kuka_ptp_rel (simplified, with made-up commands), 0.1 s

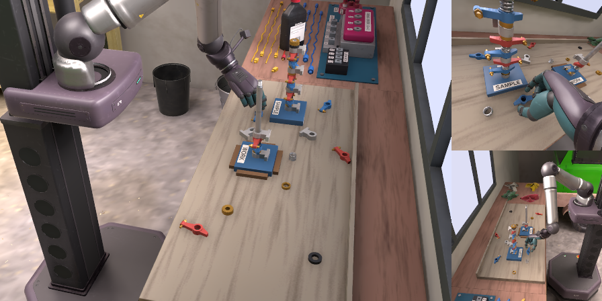R joints -28 61 33 107 76 -63 1, 430 327 69, 24 28 -93, 77 -64 0, 23, tips 15 20 124, 15 73 125, 6 44 74, -10 40 66, -22 39 60. Torso joints 705. Base. Camera 662 -987 864, -20 78 -59, 97 24 0

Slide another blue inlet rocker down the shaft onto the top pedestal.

PTP_REL {A1 0.04, A2 0.39, A3 -0.22, A4 -0.28, A5 0.04, A6 -0.07, A7 0.26}
GRIP(23.0)
